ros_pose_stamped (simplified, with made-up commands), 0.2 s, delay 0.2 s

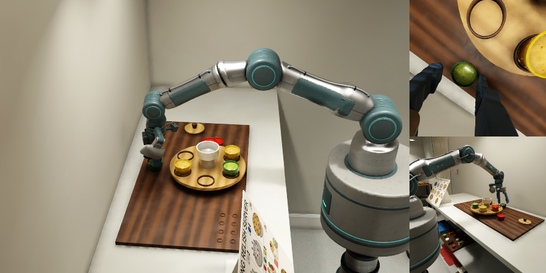R 767 -11 927, 4 -12 -99, -35 93 -12, 67. Base. Camera 414 1546 2026, 10 -84 -53, -99 -11 0
pose: {position: {x: 0.7673, y: -0.0110, z: 0.9271}, orientation: {x: -0.180, y: 0.982, z: -0.060, w: 0.010}}
gripper: {position: 0.0671}
base: {forward: 0.0000, left: 0.0000, turn_left: 0.000}

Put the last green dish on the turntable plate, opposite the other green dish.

pose: {position: {x: 0.7696, y: -0.0148, z: 0.8965}, orientation: {x: -0.180, y: 0.982, z: -0.061, w: 0.011}}
base: {forward: 0.0001, left: -0.0002, turn_left: 0.000}
